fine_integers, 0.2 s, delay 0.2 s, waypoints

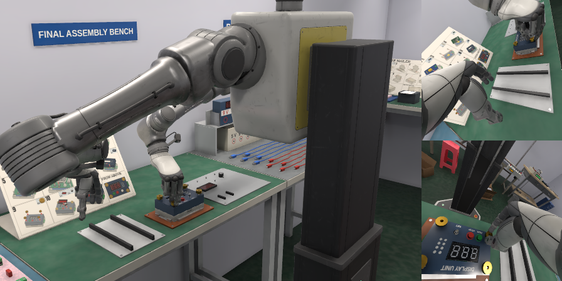R 389 70 873, 0 0 -100, -95 31 0, 3, tips 16 37 133, 18 65 135, 7 48 69, -11 45 61. L 462 314 914, 0 0 -100, -64 77 0, 84, tips 11 -1 133, 26 -101 135, 7 -101 135, -11 -43 71. Base. Camera -497 899 1418, 64 -72 -28, -75 -66 0
38885,7032,87313,18493,-25393,31,290,1640,3711,13346,1773,6476,13498,734,4766,6906,-1111,4531,6086,46155,31371,91423,-10707,29521,-22,8364,1053,-111,13345,2605,-10094,13519,731,-10095,13530,-1072,-4334,7144,0,0,0

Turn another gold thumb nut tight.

38869,6969,87285,18538,-25422,-6,205,1629,3653,13268,1776,6564,13499,730,4806,6801,-1113,4515,6119,46161,31349,91431,-10700,29500,19,8462,1088,-25,13346,2604,-10055,13517,730,-10110,13531,-1070,-4333,7154,-9,0,-1
